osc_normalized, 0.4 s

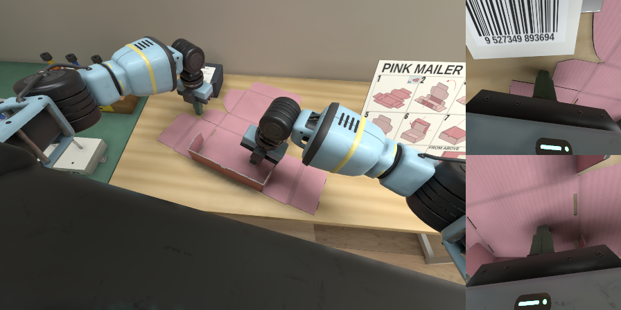R 473 36 15, 6 18 -98, -21 -96 -19, 0. L 622 272 12, 0 0 -100, -20 -98 0, 0. Base. Head 16 58. Camera 162 18 528, 51 14 -85, 27 -96 0

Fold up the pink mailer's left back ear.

[0.000, 0.000, 0.000, 0.000, 0.000, 0.000, 0.91, -0.035, -0.066, 0.038, -0.004, 0.003, -0.013, 0.99, 0.000, 0.000, 0.000, 0.000, 0.000]
